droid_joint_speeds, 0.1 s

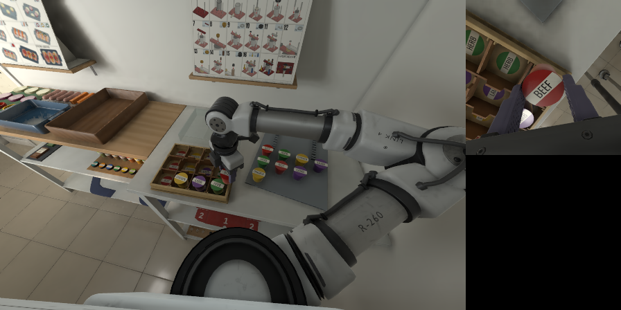R joints 66 108 -76 139 112 -86 127, 537 42 107, 0 -1 -100, -79 -61 1, 48. Torso joints 607. Base. Camera 248 5 535, 65 4 -76, 6 -100 0

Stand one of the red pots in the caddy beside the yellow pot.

[-0.92, -0.15, -0.09, -0.24, -0.14, -0.14, 0.68, 0.58, 0.001, 0.000, 0.000, 0.00]
